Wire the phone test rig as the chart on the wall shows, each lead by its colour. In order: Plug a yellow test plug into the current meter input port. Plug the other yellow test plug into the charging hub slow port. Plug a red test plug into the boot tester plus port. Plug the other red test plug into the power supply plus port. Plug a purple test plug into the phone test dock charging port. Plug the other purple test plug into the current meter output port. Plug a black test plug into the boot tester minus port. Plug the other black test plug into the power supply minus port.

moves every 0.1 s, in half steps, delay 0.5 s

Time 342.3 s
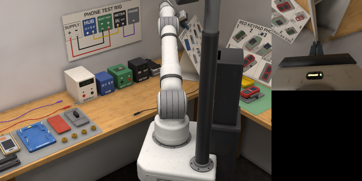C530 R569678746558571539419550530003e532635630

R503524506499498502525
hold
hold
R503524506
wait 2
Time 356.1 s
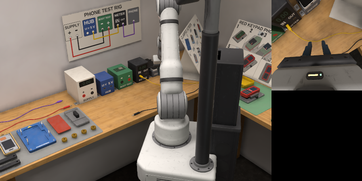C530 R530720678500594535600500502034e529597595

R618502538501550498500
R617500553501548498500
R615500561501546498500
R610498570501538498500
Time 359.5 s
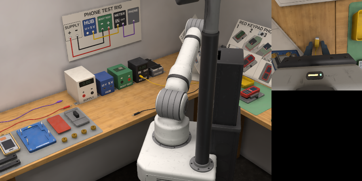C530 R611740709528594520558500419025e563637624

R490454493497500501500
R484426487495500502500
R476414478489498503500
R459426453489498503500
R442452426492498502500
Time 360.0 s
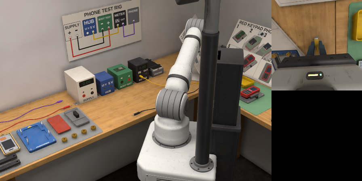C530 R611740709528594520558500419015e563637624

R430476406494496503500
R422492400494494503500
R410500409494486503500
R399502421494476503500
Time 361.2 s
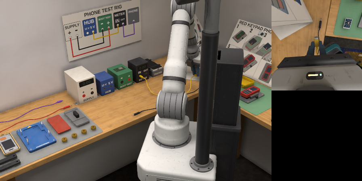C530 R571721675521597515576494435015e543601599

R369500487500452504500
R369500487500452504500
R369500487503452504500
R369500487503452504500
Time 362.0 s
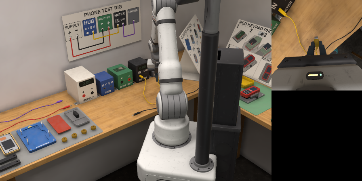C530 R519721663505597522600496493015e523594588

R382506492504458505500
R398514500504466505500
R424530514505478507500
R450542526506488506500
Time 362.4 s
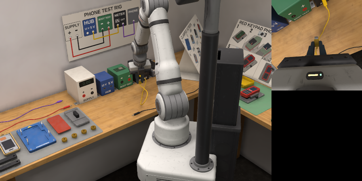C530 R492720660495597524596498527015e514594587

R472542528506496506500
R482530525506500506500
R492516511
hold
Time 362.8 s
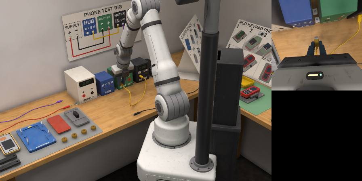C530 R468722657485596524584499554015e505597588

hold
hold
R498500508
R493500512503500499500
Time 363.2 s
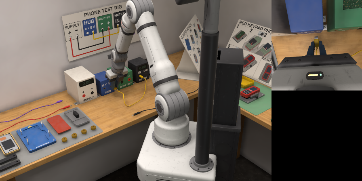C530 R460730662480594527582500558015e500602595

R492500514
R493500510
R493500510
R492500511
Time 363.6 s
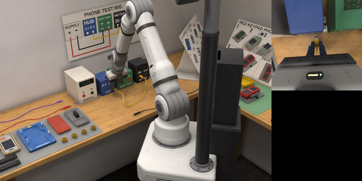C530 R460730663480594528582500558015e500603595

hold
R496500507
hold
hold
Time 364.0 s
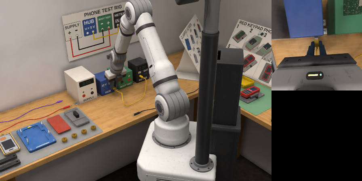C530 R458730665480594529582500558015e499604596

R489500517504500502500
R482500525
R483500523
hold
R492500511
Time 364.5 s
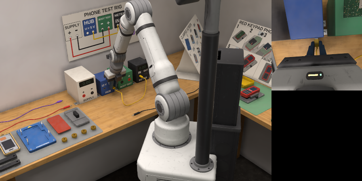C530 R458730666480594528581500558015e498605597

R497500505
R499500502504500502500
R500500500
hold
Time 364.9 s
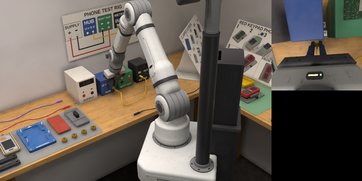C530 R457730667481594528582500558015e498605598

hold
R500498500500500500512
hold
hold
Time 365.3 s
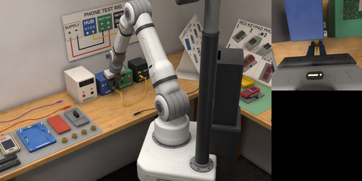C530 R457731667480594529582499558015e498605597

hold
hold
hold
R501488498
R505464496
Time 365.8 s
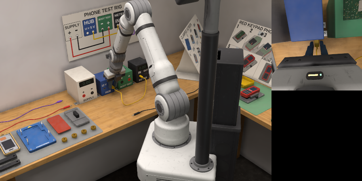C530 R457730667480594529582499558026e498605597

R507432490
R509404487
R508384484
R508374481500502500500
R487394477500516500500
R455434469500538500500
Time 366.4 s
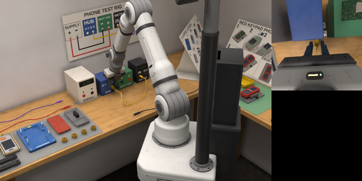C530 R457727667480594529582499558027e499603595

R426472465500556500500
R414494466500562500500
R415502464499564502500
R415504464499566502500
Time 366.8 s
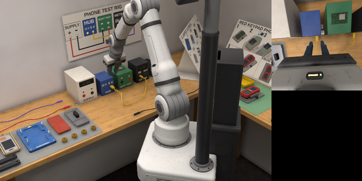C530 R459705663480593530582499557027e507593582

R416504462499566502500
R416504462499564502500
R416504462499564502500
R416504462500564500500
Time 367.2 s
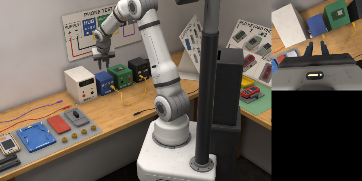C530 R446696656491593535596499527027e502592575

R414504461500566500500
R414504461499566502500
R415510459499562502500
R419522461500560500500
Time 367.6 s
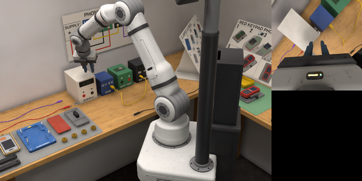C530 R429696649507594535598500481027e488598576

R437548469502546501500
R467580485501526503500
R493600496
R502606501
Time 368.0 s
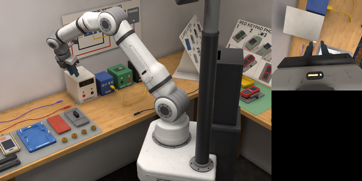C530 R411697641522594527579500438027e472609578

R500594500
R500572500
R502546501
R502520501500500500500
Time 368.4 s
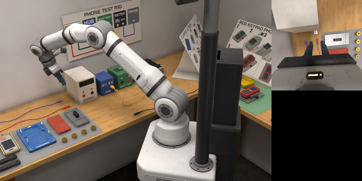C530 R398707634529594519555500416027e459622580

R500504500
hold
hold
R500514500
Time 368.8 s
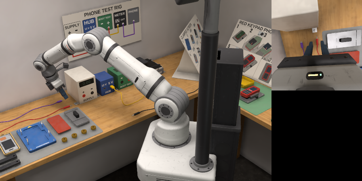C530 R398726634529594519554500416027e454630583

R500530500
R500546500
R500548500
R500540500
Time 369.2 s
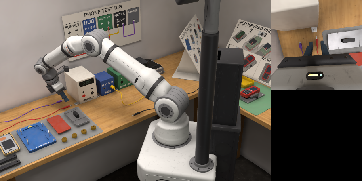C530 R398729634529594519554500416027e453631583

R500526500
R500512500
hold
hold
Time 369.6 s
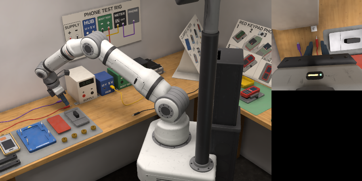C530 R398736634529594519554500416027e452634584

R501498498499500502473
hold
R500500500500500500500
hold
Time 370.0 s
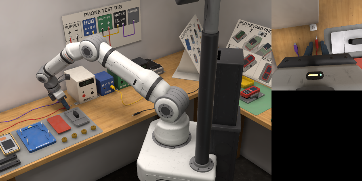C530 R398741634529594519554500416027e451637585

R500500500
hold
R500496500
R495476497
R489450494
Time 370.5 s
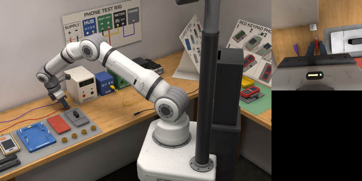C530 R398740634528594519554500416014e451637585

R485420490
R487400491501496498500
R495384497503488495500
R507374504506480494500
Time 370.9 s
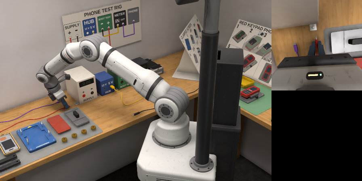C530 R398740634529594519554500416010e451637585

R520370513506474492500
R529370518510470490500
R530370520510468490500
R528370520510468490500
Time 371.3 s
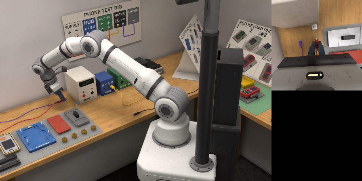C530 R395726633528594519555500416010e453631582

R529368518510472490500
R527368517513478489500
R527368512514484491500
R527368510514486491500
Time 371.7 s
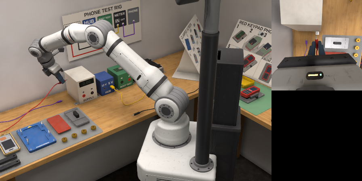C530 R399699635529591529569501427010e460618577

R527368510514488491500
R527368510514490491500
R527368510514490491500
R528368508514490491500
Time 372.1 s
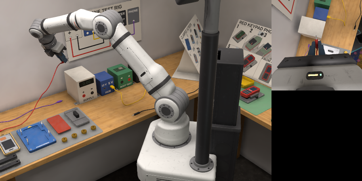C530 R405672639528586542582501443010e470607572

R535378503510494494500
R544396494509498496500
R561428478503508499500
R576462463496516503500
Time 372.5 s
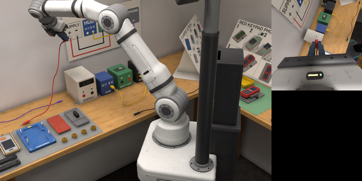C530 R410644640529580552587501451010e476601568

R584486457492520507500
R586496453491522509500
R585496450489524508500
R584498449489524508500
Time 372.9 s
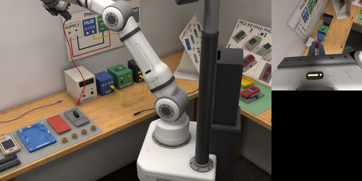C530 R417619641530575560589501455010e481598565

R585498450489524508500
R588496449489524508500
R585496450489524508500
R582500453489524508500
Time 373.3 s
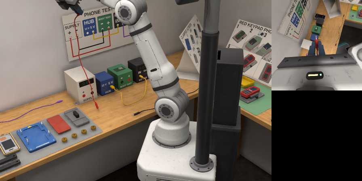C530 R434614632534578553583502444010e494590559

R582508460490520506500
R585522473490514506500
R579552501492504507500
R569582528493494505500
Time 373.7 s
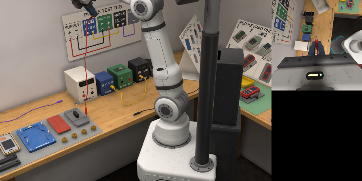C530 R452614622537584541572502431010e509585553

R561600546494484503500
R558604553495480504500
R557604555497480505500
R557604555497480505500
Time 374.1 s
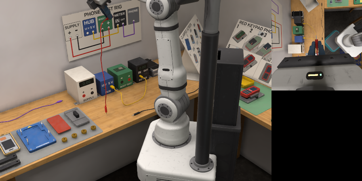C530 R469616614537588530562500421010e523582545

R555604554495480504500
R557604555495480504500
R557606555495480504500
R556606557498480504500
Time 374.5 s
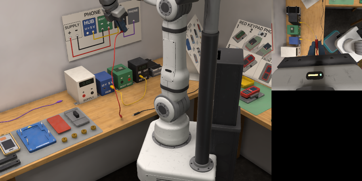C530 R483635622532591528568499427010e531582540

R551606557498478504500
R543606559496472503500
R519600562496458503500
R491592563499446502500
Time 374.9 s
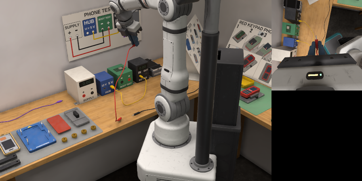C530 R495657633525592529577499437010e530582540

R473582560502438501500
R463576557502436501500
R461572556502434501500
R458572557502434501500
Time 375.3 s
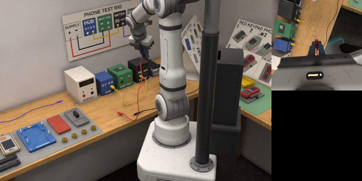C530 R506679644517594530587500450010e526582550

R459572555502436501500
R460572554502438501500
R461572552502444501500
R464572551502452501500
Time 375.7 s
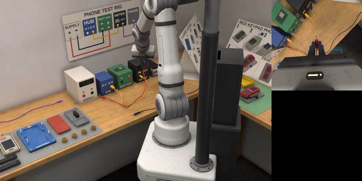C530 R502697657504594533599500489010e522585566

R467568546500466500500
R470560539500480500500
R478546529502490501500
R485534519
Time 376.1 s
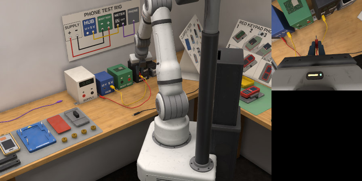C530 R494712668488594532594501534010e518592584

R492518511
hold
hold
R501498498
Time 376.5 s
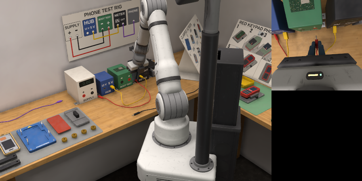C530 R487726677480594528583501556010e514602600

hold
hold
hold
hold
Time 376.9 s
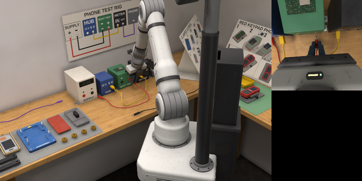C530 R485731680479594528582501558010e513606605

hold
R498498504
R494498508501500498500
R493500510
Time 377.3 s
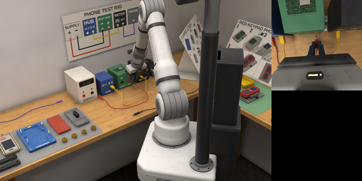C530 R485731680479594528582501558010e513606604

R493500510
R492498511
R491498513
hold
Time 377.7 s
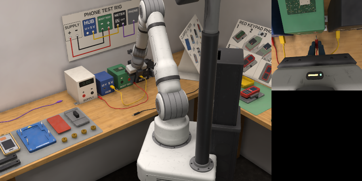C530 R485731680479594528582501558010e513606604

R496500507
hold
hold
R492500511
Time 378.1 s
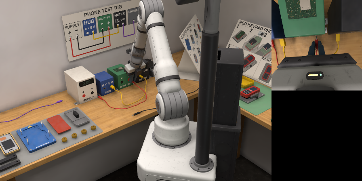C530 R484731683480594528582500558010e512607605

R489500517
R484500521504500502500
R482502525
R482502525
R489502517
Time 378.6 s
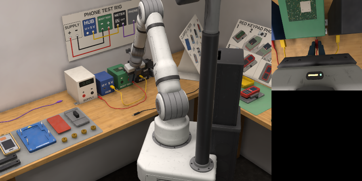C530 R483731683480594528582500558010e511608606

R493500510
R498500504504500502500
R500500500
R501500498502500501500
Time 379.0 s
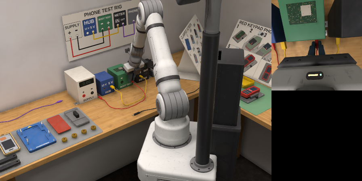C530 R482731685480594528582500558010e511609607

hold
hold
R502500496500500500516
hold
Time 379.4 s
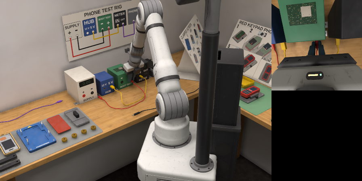C530 R482731685480594528582500558010e511608607

hold
hold
hold
hold
R500496500
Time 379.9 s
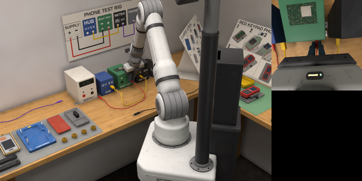C530 R482731685480594529582500558010e511608607

R505480496
R505460487
R494444472
R473442456
R442464442498498499500
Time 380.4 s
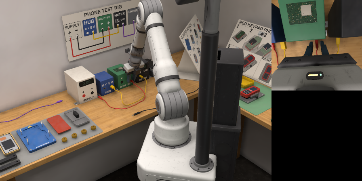C530 R482731684480594529582500558026e511608606

R418490433498496499500
R403504430
R402504429500496500500
R404504429
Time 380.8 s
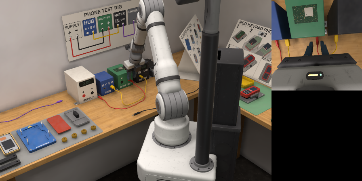C530 R482724682480594529582500558026e512604601

R405508431500496500500
R414518445
R427530463499498502500
R451538490
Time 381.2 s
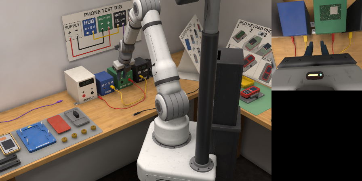C530 R467720669480594528581500559026e506599592

R474538506
R493524510
hold
hold
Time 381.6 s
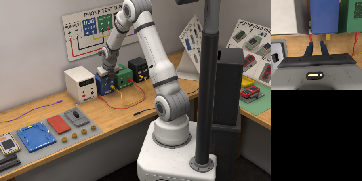C530 R448722655480594528579499561026e497599587

hold
R500516500
R500532500
R500546500
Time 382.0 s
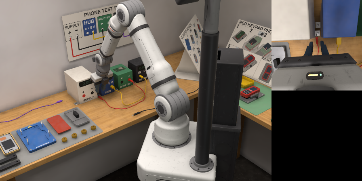C530 R441729655479594527579500561026e491604590

R500548500
R500540500
R500526500
R500512500
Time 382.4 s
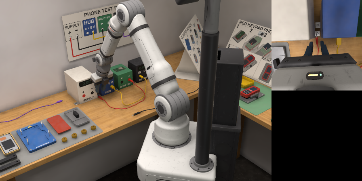C530 R441730655479594527579500561026e490604591

hold
hold
hold
R502500501500500500474
